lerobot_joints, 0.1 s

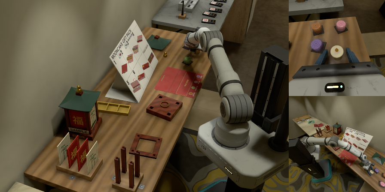R joints 115 71 53 -63 26 -98, -385 -739 33, -62 -40 -67, -55 83 2, 60. Torso joints 513. Base. Camera 1015 733 1242, -44 -65 -62, -83 56 1
{"j1.pos": 115.2, "j2.pos": 71.3, "j3.pos": 53.0, "j4.pos": -63.4, "j5.pos": 26.2, "j6.pos": -97.9, "grip.pos": 55, "t1.pos": 513.1, "forward.pos": 0.0, "left.pos": 0.0, "turn_left.pos": 0.0}

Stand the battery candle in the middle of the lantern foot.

{"j1.pos": 115.3, "j2.pos": 72.4, "j3.pos": 51.8, "j4.pos": -63.2, "j5.pos": 26.2, "j6.pos": -98.1, "grip.pos": 55, "t1.pos": 513.2, "forward.pos": -0.1, "left.pos": 0.0, "turn_left.pos": 0.0}
